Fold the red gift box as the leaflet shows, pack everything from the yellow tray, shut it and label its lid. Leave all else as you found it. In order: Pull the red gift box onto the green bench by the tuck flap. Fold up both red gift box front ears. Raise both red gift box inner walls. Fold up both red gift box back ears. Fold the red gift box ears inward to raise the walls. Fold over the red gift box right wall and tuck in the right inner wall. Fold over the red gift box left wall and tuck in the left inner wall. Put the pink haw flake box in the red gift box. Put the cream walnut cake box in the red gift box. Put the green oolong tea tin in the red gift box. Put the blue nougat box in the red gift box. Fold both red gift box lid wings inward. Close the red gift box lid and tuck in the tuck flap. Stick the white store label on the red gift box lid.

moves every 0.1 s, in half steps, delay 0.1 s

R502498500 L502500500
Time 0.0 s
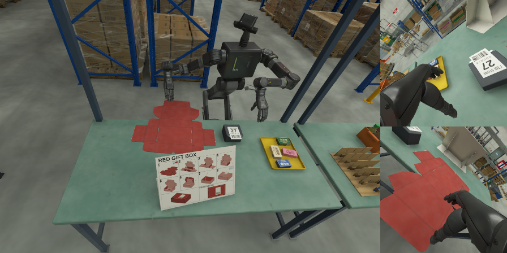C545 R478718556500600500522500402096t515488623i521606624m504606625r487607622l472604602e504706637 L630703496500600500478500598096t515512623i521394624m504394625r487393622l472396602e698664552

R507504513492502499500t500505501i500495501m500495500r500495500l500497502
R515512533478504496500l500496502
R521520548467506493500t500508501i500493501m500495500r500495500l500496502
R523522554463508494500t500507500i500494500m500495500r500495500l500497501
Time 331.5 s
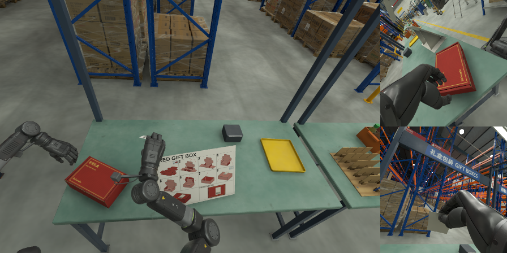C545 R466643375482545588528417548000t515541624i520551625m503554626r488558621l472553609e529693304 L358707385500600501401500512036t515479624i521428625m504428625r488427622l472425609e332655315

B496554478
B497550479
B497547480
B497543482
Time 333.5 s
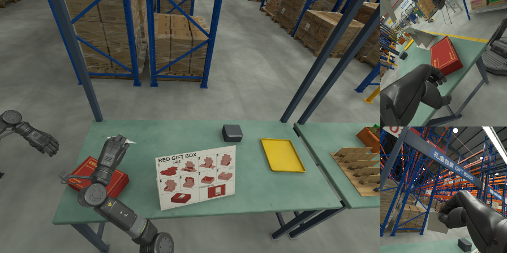C545 R436643371495545589534417544000t515540624i521550625m503554626r488558621l472553609e485693291 L330707397500600501403500526036t515479624i521428625m504428625r488427622l472425609e293655332

R478534496 L542496496500492500500
R451572497 L582494494500484500500
R438594498t501509497e460560484 L604496492500482500500
R438596498e462556480 L606496492500482500500
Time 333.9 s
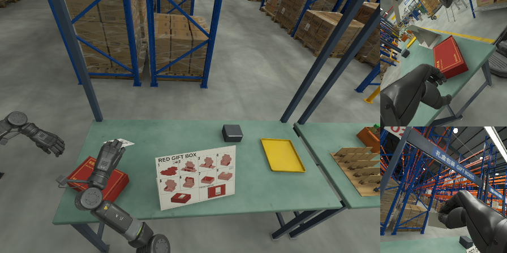C545 R430652371495545589534417544000t515540624i521550625m503554626r488558621l472553609e482698290 L341707396500600500402500519036t515479624i521428625m504428625r488427622l472425609e293655332

R440596498500498500500e460554478 L606498492500482500500
R439596496e457554474 L606500492500480500500e531492513
R439594496e457550474 L604504492500480500500e536494515
R437596496e455544474 L594506493500482500500e538496514
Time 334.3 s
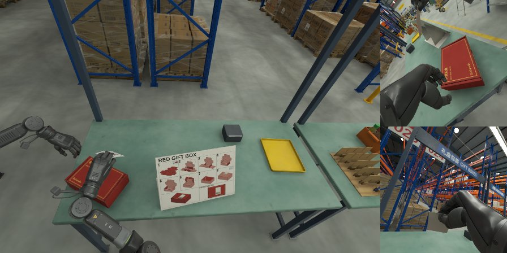C545 R417672371494545589534417544000t515540624i521550625m503554626r488558621l472553609e473710285 L362707395499600500400500505036t515479624i521428625m504428625r488427622l472425609e298654334

R438596498e455540476 L560506494
R438596498e456536478 L522500498502496498500
R438598498e456532478
R443590498e458528482
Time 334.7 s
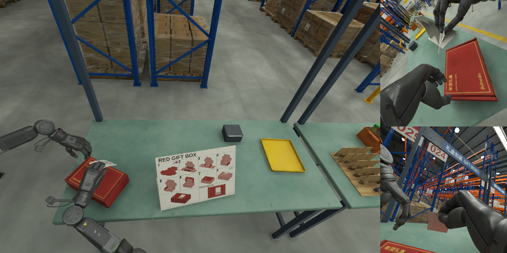C545 R404693371494545589534417544000t515540624i521550625m503554626r488558621l472553609e464718280 L373708395500600500400500499036t515479624i521428625m504428625r488427622l472425609e303654336

R464556498 L500498496500500500500
R488520497
L504496498
R504498498
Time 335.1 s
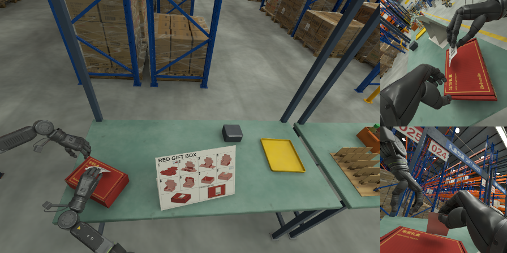C545 R397703371494545589534417544000t515540624i521550625m503554626r488558621l472553609e458722278 L372708395500600500400500498036t515479624i521428625m504428625r488427622l472425609e303654336

hold
hold
R501514494504502504500
R503528492511504505500
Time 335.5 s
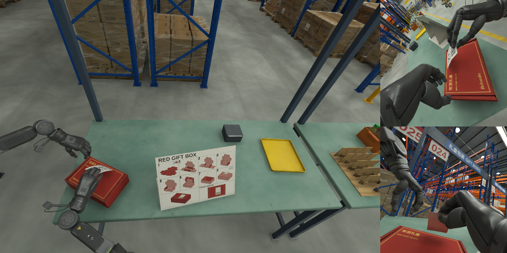C545 R397703371494545589534417544000t515540624i521550625m503554626r488558621l472553609e458722278 L372708395500600500400500498036t515479624i521428625m504428625r488427622l472425609e303654336

R503532494
R504524502 L508500495500502500500
R504516504 L537510484500508500500
R502510500 L568520471500514500500
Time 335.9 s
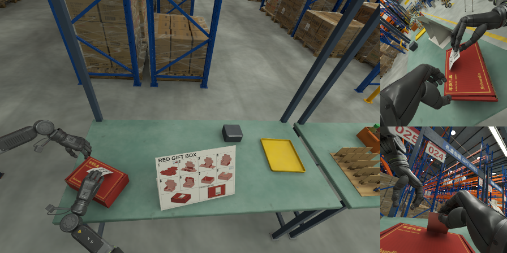C545 R398709371495541591536416540000t515540624i521550625m503554626r488558621l472553609e457724275 L373708395500600500400500499036t515479624i521428625m504428625r488427622l472425609e303654336

R497514488500500502500 L587526465500516502500e551512511
R494524477 L589526465502516500500e558510514
R489534471 L587528465500518500500e561514510
R489538473 L581530466500518500500e565520510
